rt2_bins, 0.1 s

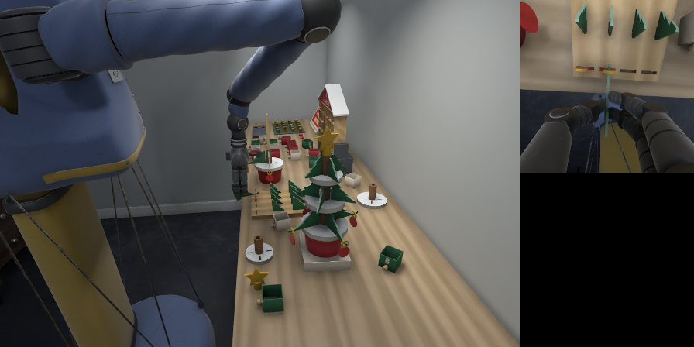R 484 26 74, -5 -3 -100, -20 -98 4, 0, tips 0 -11 176, 15 9 177, -15 9 178. Base. Camera 356 -969 611, 18 88 -43, 97 -23 -6

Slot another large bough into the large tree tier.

0 128 128 131 128 128 128 255 128 128 128 128 128 128 128 128 128 128 128 128
